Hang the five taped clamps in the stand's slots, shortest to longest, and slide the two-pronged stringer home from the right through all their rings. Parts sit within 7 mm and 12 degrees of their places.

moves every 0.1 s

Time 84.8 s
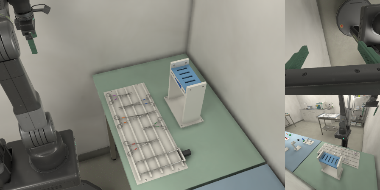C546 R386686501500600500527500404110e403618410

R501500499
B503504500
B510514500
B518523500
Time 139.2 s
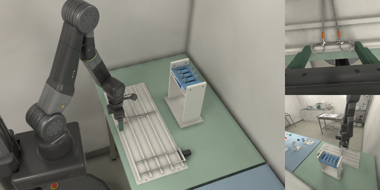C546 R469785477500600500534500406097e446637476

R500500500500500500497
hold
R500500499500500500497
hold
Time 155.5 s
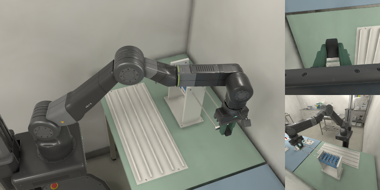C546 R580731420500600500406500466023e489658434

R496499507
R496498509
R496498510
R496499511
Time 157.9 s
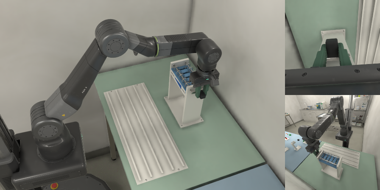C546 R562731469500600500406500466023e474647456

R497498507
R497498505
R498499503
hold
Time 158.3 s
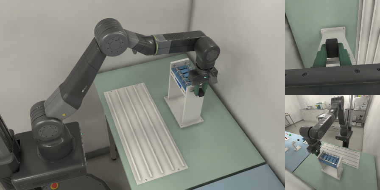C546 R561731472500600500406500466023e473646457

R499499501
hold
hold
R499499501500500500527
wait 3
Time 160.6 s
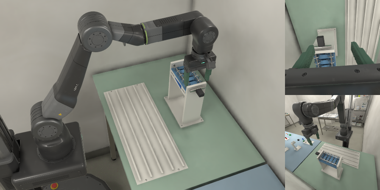C546 R553703461500600500406500466080e462636449

hold
hold
hold
hold
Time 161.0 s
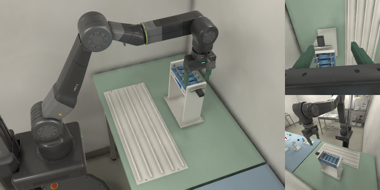C546 R553703461500600500406500466080e462636449

hold
hold
hold
hold
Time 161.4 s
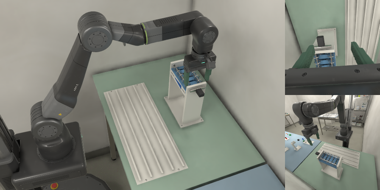C546 R553703461500600500406500466080e462636449

done
